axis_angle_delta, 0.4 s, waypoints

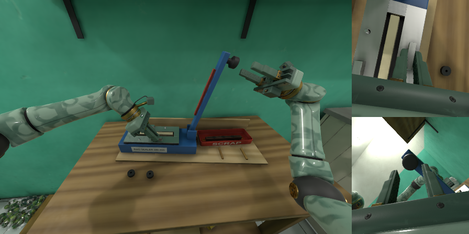R 580 -216 351, 9 93 37, 82 14 -55, 40. L 548 93 96, -1 -56 -83, -100 1 0, 11. Base. Head 1 34. Camera 197 2 434, 83 2 -56, 2 -100 0

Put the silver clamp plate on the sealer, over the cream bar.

right position: 0.0 0.0 0.0
left position: 0.1 0.0 -0.7; rotation: 0.77 -0.63 -0.13 0.1; gripper: 0.0
base: 0.0 0.0 0.0
